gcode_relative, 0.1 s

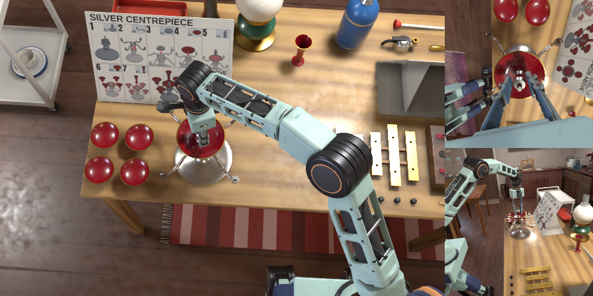R 455 415 210, -2 0 -100, 94 35 -2, 37. Base. Camera -19 340 1381, 35 1 -94, 5 -100 1

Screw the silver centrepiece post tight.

G91 G1 X0.0 Y0.0 Z0.0 A0.2 B0.0 C11.3 S36.8
